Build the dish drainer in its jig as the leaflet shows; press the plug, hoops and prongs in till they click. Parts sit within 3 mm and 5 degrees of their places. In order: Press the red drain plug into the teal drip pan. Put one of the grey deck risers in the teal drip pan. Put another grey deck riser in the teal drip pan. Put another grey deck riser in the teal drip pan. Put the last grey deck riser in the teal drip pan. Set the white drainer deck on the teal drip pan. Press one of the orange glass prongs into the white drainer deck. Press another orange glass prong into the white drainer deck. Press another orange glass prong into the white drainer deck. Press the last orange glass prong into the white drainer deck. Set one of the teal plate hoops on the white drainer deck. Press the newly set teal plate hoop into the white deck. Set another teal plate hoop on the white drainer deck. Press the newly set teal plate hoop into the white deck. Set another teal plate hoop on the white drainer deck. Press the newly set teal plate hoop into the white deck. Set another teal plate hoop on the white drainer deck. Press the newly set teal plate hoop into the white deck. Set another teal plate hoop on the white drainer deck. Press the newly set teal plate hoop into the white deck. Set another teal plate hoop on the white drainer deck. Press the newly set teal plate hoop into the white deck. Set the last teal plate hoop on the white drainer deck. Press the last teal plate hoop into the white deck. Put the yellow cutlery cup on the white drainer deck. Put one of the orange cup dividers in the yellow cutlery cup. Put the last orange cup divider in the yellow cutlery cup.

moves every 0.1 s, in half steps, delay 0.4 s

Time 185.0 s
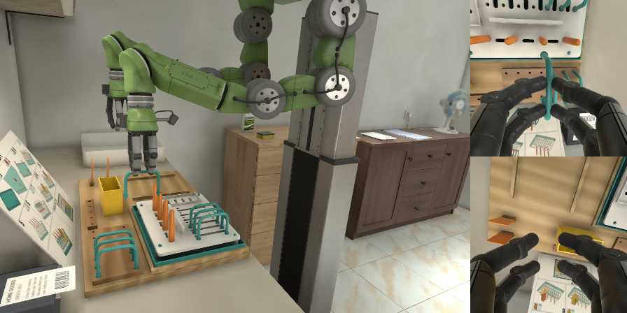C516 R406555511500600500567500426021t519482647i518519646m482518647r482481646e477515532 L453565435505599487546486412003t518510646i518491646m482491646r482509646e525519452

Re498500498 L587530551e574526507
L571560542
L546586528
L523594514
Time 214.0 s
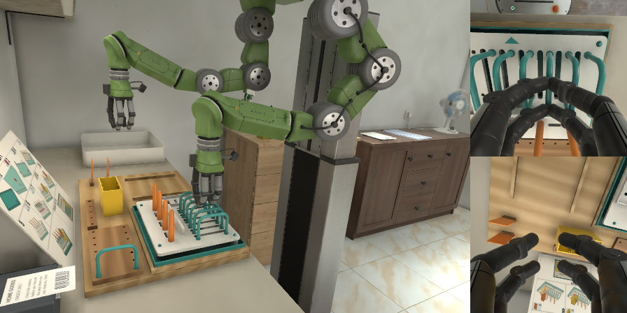C516 R407555511500600500567500426021t519482647i518519646m482518647r482481646e476517532 L486590447499600500545500411000t518504645i518494646m482494646r482505646e563531456

L424498418493500497500t500509500i500492500m500492500r500509500
L419514415493500497500t500509500i500492500m500492500r500509500
L421522415491500498500m500494501
L422524417492500499500
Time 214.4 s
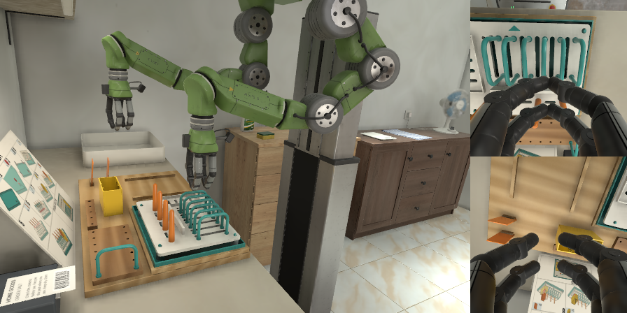C516 R406555511500600500567500426021t519482647i518519646m482518647r482481646e477517532 L479575439501600498545498411000t518506646i518493647m482493646r482506647e551526453

Re498498500 L424524418492500499500e412504461
L424524418492500499500
L427528422492500499500
L434532429492500501500
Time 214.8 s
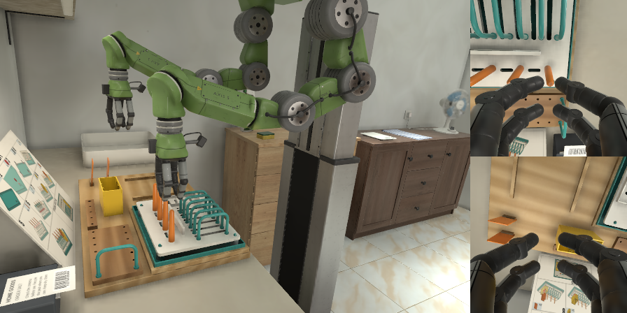C516 R406556511500600500567500426021t519482647i518519646m482518647r482481646e477517532 L463578421505600494545493411013t518515646i518486646m482486646r482514646e531525446

L459542455
L482544481494500503500
L497530496
hold
